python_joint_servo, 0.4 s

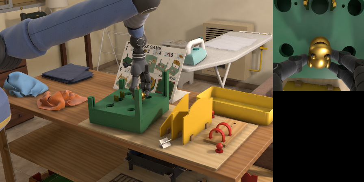R joints -18 112 4 117 -67 11 137, 553 -623 139, 1 0 -100, 97 -24 1, 41, tips 0 -33 176, 15 30 178, -15 31 178. Torso joints 659. Base. Camera -1088 -1122 807, 89 28 -35, 29 -96 -4
arm.servo_j([-0.311, 1.953, 0.063, 2.034, -1.165, 0.195, 2.392])
arm.gripper.move(0.041)
arm.move_thumb(0.000, -0.033, 0.176)
arm.move_index(0.015, 0.030, 0.178)
arm.move_middle(-0.015, 0.031, 0.178)
torso.move(0.659)
base.move(0.000, 0.000, 0.000)

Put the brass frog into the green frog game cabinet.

arm.servo_j([-0.295, 1.939, 0.053, 2.035, -1.165, 0.193, 2.385])
arm.gripper.move(0.026)
arm.move_thumb(0.000, -0.004, 0.165)
arm.move_index(0.015, 0.007, 0.171)
arm.move_middle(-0.015, 0.009, 0.171)
